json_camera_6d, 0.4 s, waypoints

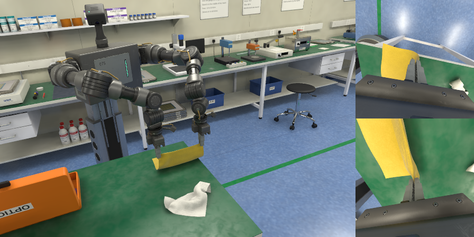R -94 177 1210, 7 90 43, 38 38 -84, 2. L 122 126 1284, 7 90 43, 38 38 -84, 2. Base. Camera 777, -6 -90 -43
{"right": {"position": [-0.094, 0.177, 1.210], "rotation": [0.924, -0.219, 0.313, 0.377, 0.381, -0.845], "gripper": 0.002}, "left": {"position": [0.122, 0.126, 1.284], "rotation": [0.923, -0.222, 0.314, 0.378, 0.379, -0.845], "gripper": 0.002}, "base": [0.000, 0.000, 0.000]}

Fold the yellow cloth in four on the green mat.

{"right": {"position": [-0.098, 0.180, 1.221], "rotation": [0.924, -0.219, 0.314, 0.377, 0.380, -0.845], "gripper": 0.003}, "left": {"position": [0.117, 0.129, 1.295], "rotation": [0.923, -0.222, 0.314, 0.379, 0.378, -0.845], "gripper": 0.000}, "base": [0.000, 0.000, 0.001]}
